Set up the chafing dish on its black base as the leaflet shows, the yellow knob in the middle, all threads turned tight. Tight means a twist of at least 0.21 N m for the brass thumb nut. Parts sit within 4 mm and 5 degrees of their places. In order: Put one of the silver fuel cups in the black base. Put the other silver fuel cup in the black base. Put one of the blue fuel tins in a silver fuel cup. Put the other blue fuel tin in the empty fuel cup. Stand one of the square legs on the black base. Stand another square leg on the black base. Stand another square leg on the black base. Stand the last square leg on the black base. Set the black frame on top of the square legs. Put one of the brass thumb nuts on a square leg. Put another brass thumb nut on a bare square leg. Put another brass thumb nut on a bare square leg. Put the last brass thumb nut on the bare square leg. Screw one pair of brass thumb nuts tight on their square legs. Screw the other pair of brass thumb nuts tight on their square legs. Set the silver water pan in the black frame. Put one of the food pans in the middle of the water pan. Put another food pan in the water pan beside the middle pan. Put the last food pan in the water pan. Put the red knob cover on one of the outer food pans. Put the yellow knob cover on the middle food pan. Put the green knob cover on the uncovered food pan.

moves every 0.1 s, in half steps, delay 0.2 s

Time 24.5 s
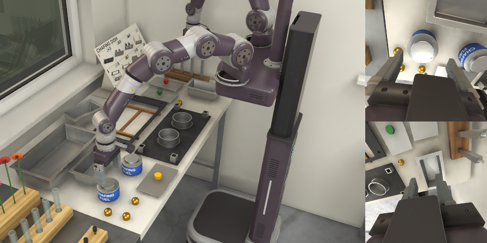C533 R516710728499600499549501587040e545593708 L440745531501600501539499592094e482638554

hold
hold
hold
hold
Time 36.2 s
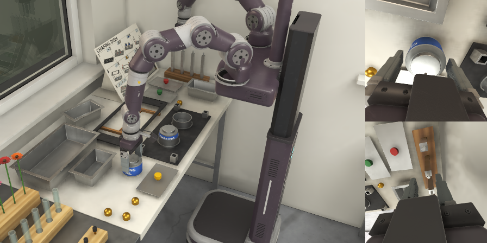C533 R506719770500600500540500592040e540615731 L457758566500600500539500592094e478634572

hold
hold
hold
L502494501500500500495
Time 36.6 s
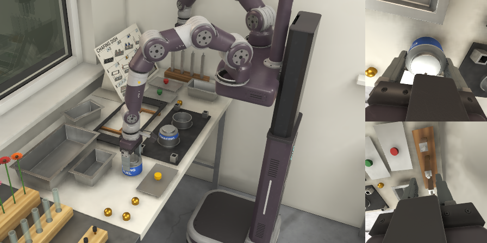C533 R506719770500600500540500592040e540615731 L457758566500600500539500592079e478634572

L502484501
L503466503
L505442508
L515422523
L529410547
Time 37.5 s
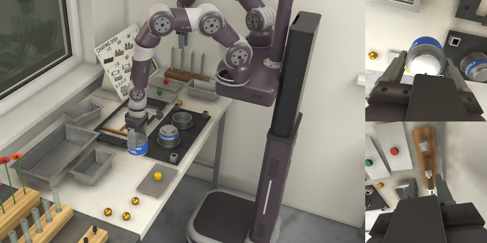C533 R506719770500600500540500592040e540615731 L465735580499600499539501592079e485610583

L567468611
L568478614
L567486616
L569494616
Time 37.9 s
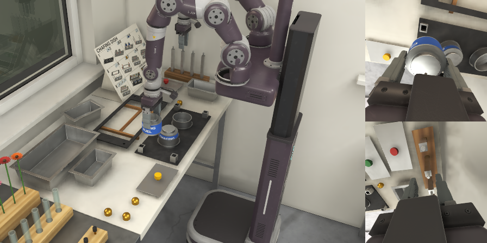C533 R506719770500600500540500592040e540615731 L478728602500600499539501592079e492602600

L569502616
L568510614
L564516614
L560524613
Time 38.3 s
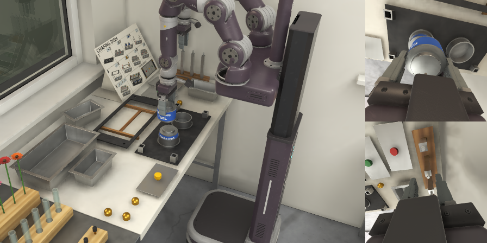C533 R506719770500600500540500592040e540615731 L493729625500600500539501592079e499602622

L553534602503500499500
L544542581
L530542556
L515536529
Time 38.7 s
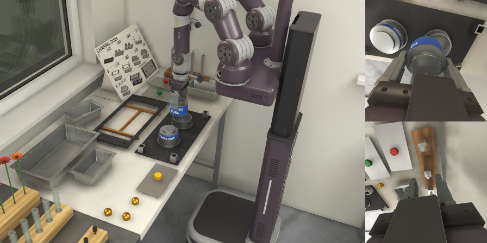C533 R506719770500600500540500592040e540615731 L503735643500600499539501592079e507607637

L504524512
hold
hold
hold
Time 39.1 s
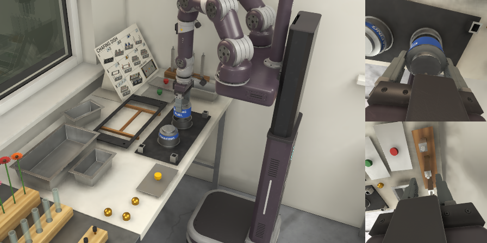C533 R506719770500600500540500592040e540615731 L506742649500600500539500592079e512615642

L503498499
L503502497
L501508496
L501518496
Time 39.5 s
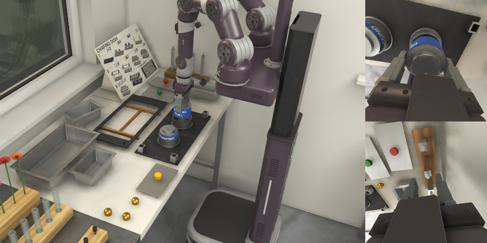C533 R506719770500600500540500592040e540615731 L506742649500600500539500592079e512616642

L502532494
L501540496
L501538496
L501530498
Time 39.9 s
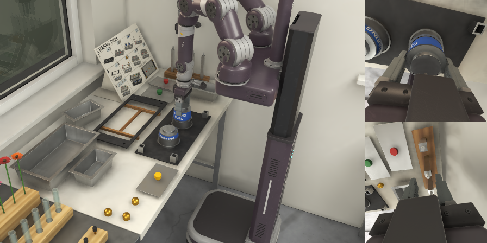C533 R506719770500600500540500592040e540615731 L506748649500600500539500592079e512620641

L503522499
L503512499
L501504498
L501500498500500500515
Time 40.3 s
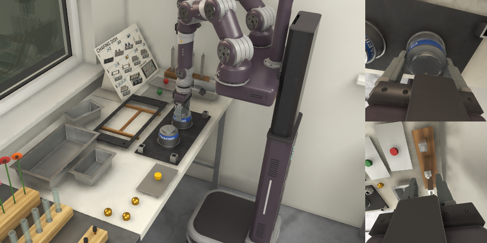C533 R506719770500600500540500592040e540615731 L507754649500600500539500592079e512627641

hold
hold
hold
L501498496
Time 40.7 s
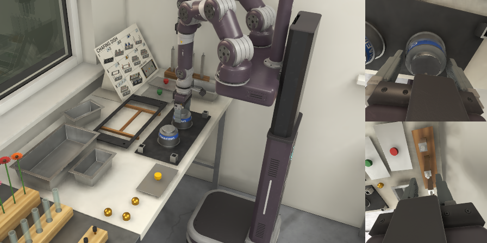C533 R506719770500600500540500592040e540615731 L507755649500600500539500592094e512628642

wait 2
R501504503 L501484498
R500512504501502503500 L501466498
R500528504 L499436497
R502540501500500500500 L497414497500500500466
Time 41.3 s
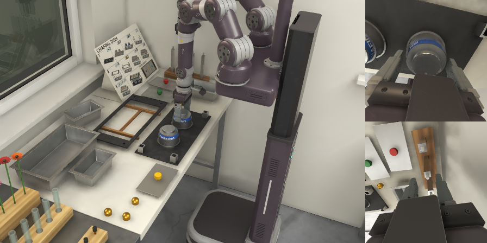C533 R506720771500600500541500591040e540616732 L507751649500600500539500592094e512625642

R501538498 L489412494500502500500
R501530498 L482424491
R501524498 L478434490500502500500
R501522496 L476438489500502500500
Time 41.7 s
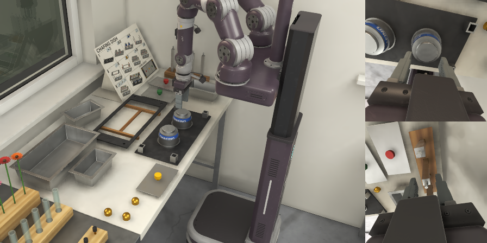C533 R506728771500600500541500591040e539623733 L504735649500600500540500592060e510608640

R501514496 L476452489500504500500
R501506496 L479468488
R501502498 L479476488498502499500
R501502498 L476476489498502499500
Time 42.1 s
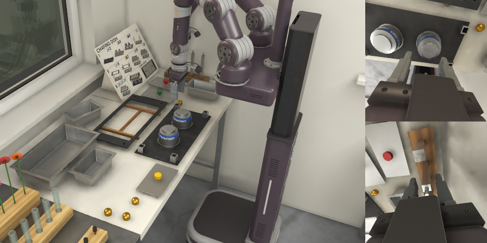C533 R506732771500600500541500591040e538625734 L500725648500600501541499591060e509599637

R501502498 L476474489499502502500
R501502498 L476474491499504502500
R501502498 L478474491
L466470487500504500500
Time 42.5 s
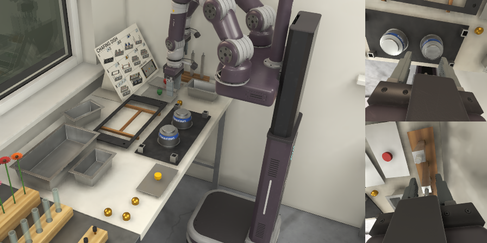C533 R506733771500600500541500591040e538626734 L494719646500600500543500590060e508594632

R501500496 L441460480500508500500
R501498496 L429458477500508500500
L443472481500506500500
L466486487
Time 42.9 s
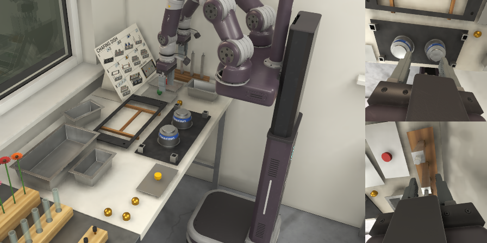C533 R506733771500600500541500591040e538627734 L485713643500600500547500588060e506591628

L488494493499502502500
hold
hold
hold
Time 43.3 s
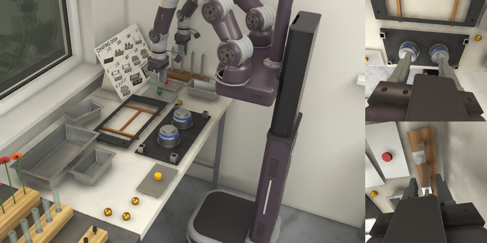C533 R506733771500600500541500591040e538627734 L479710642500600500549500587060e504590624

hold
hold
R500498496 L499500497
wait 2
L501498496
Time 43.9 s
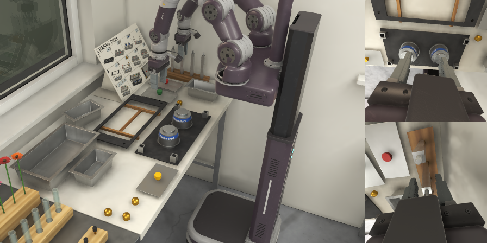C533 R506733771500600500541500591040e538627734 L479711642500600500549500587060e504590624

hold
R501496498500500500469
hold
hold
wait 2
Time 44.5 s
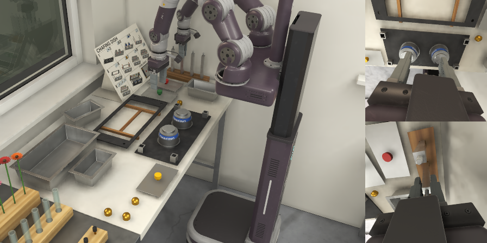C533 R505733771500600500541500591017e538627734 L479711642500600500549500587060e504590624

R501488496
R501476496
R501456498
R501442496
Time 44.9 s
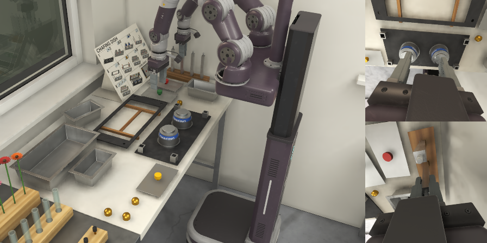C533 R505731771500600500541500591016e538625734 L479711642500600500549500587060e504590624

R502430490
R501426481
R499428452
R498438420500500500500
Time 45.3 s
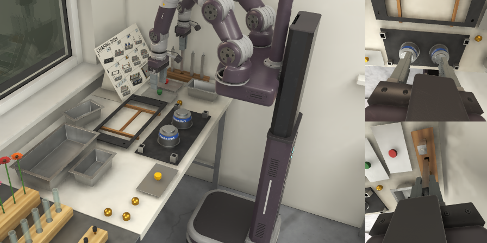C533 R505720770500600500541500591016e540618732 L479711642500600500549500587060e504590624

R497454390
R496472375
R496488366
R496498364498498499500
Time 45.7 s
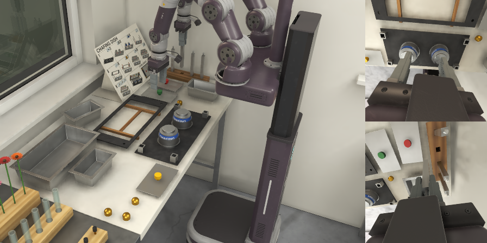C533 R504709750499600501541499591016e541601718 L479711641500600500549500587060e504590624

R496508364
R498514364
R497520366
R497522368
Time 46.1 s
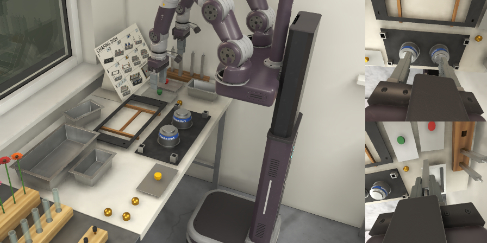C533 R502710722500600501540499592016e538596703 L479711641500600500549500587060e504590624

R497528368
R497532373
R497532390
R499532412
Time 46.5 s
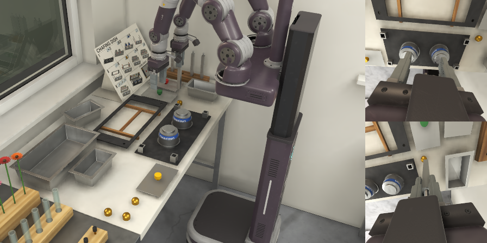C533 R501715699500600501540499592016e534596692 L479711641500600500549500587060e504590624

R499528440499498502500
R501522464
R502512484
hold
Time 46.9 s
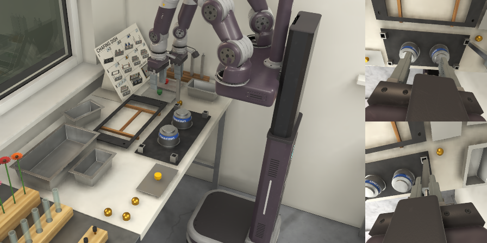C533 R500721683499600501539500592016e530601681 L479711641500600500549500587060e504590624

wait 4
R502498501
hold
hold
R502498501
hold
hold
R499502502
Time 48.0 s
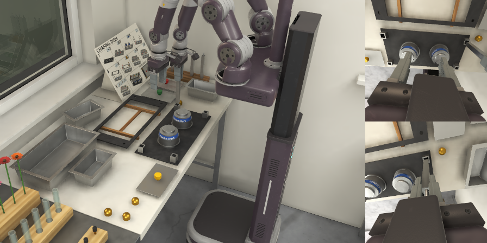C533 R500723682499600500539500592016e529602680 L479711641500600500549500587060e504590624

R499504504500502500500
R499506502
R500508500
R502510501
R502508501
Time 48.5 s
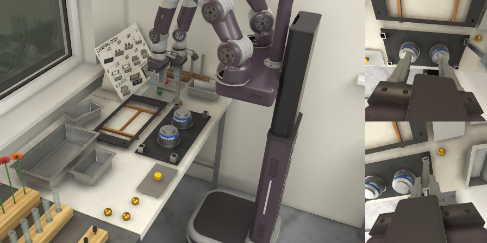C533 R499724682499600500540500592016e528603681 L479711641500600500549500587060e504590624

R503508499
R503508499
R502510501
R502510501
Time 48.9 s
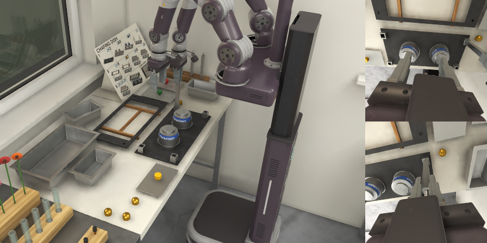C533 R499726682499600500540500592016e527605681 L479711641500600500549500587060e504590624

R502508501
R503508499
R503508499
R503510499
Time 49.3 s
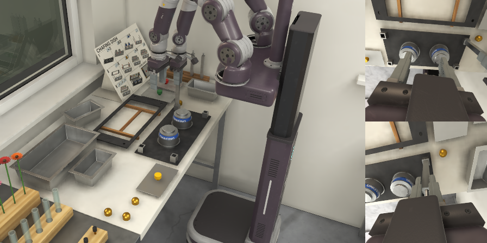C533 R499729682499600500540500592016e526607681 L479711641500600500549500587060e504590624

R502508501
R502508501
R502508501
R503508499500500500524
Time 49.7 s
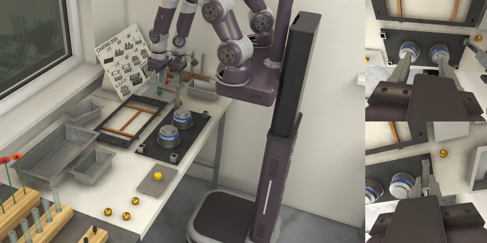C533 R499731682499600500540500592016e525609681 L479711641500600500549500587060e504590624

hold
hold
hold
hold
